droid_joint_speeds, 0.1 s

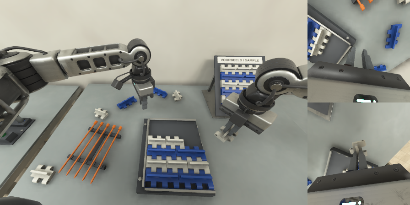R joints 102 54 -106 121 -88 81 -71, 371 -198 111, 0 0 -100, -67 -74 0, 5. L joints 84 33 -85 99 -94 93 8, 445 113 110, 0 0 -100, 85 53 0, 21. Torso joints 438. Base. Head 10 45. Camera 120 14 454, 70 12 -71, 17 -99 0

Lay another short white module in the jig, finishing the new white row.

[-0.02, -0.29, 0.07, 0.05, 0.03, 0.00, 1.03, 1.00, -0.03, 0.19, 0.03, -0.40, -0.02, -0.06, -0.16, 0.81, 0.000, 0.000, 0.000, 0.00, 0.00, 0.00]
